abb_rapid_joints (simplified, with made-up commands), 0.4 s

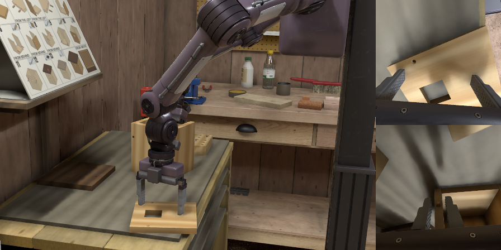R joints 53 32 -83 72 -45 -6 44, 521 -70 79, 14 45 -88, -96 29 0, 22. L joints 69 60 -118 87 -43 -8 12, 389 374 40, 0 0 -100, -97 23 0, 110. Torso joints 919. Base. Camera 19 1569 595, 24 -94 -26, -97 -25 2
T_ROB_R: MoveAbsJ [52.6,32.1,-82.9,72.1,-45.0,-5.6,43.6], v10, fine, tool0;
T_ROB_R: g_MoveTo 22.1;
T_ROB_L: MoveAbsJ [69.0,60.1,-118.1,86.6,-43.1,-7.9,12.5], v10, fine, tool0;
T_ROB_L: g_MoveTo 110.0;
Set_torso [919.2];
Set_base [0.0,0.0,0.0];

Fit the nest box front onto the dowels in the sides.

T_ROB_R: MoveAbsJ [52.7,31.9,-82.9,71.9,-45.0,-5.6,43.6], v10, fine, tool0;
T_ROB_L: MoveAbsJ [65.7,50.3,-111.6,77.2,-47.3,-6.5,39.6], v200, fine, tool0;
Set_base [0.2,0.0,0.0];
